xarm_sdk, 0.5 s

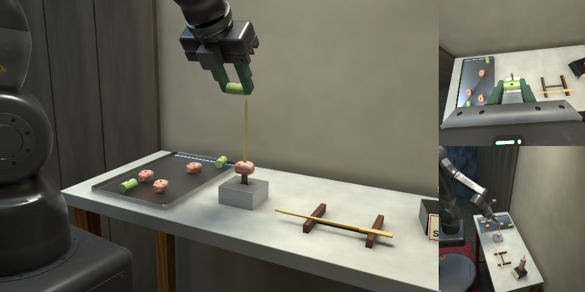R 395 -151 229, 63 7 -77, 11 -99 0, 34. Camera -230 -580 332, 77 57 -27, 60 -80 0
arm.set_servo_cartesian([395.0, -151.1, 228.8, -179.8, -39.2, 6.3])
arm.set_gripper_position(264)

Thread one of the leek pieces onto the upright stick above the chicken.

arm.set_servo_cartesian([420.7, -148.0, 227.2, -179.8, -39.2, 6.3])
arm.set_gripper_position(246)
